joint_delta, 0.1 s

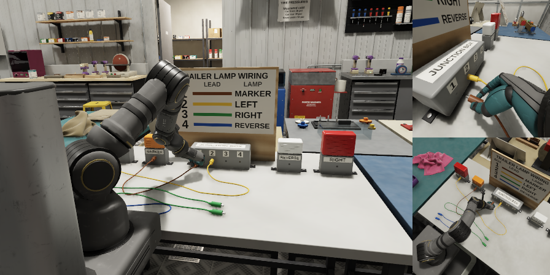R joints 40 49 46 104 74 -51 -1, 591 -91 38, 64 15 -76, -1 -98 -21, 4, tips 14 28 104, 13 51 105, 6 37 55. Torso joints 512. Base. Camera -447 -358 463, 94 20 -29, 21 -98 -3

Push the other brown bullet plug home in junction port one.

R499501500498501500499496t500504499i501495499m500500500 B500500500
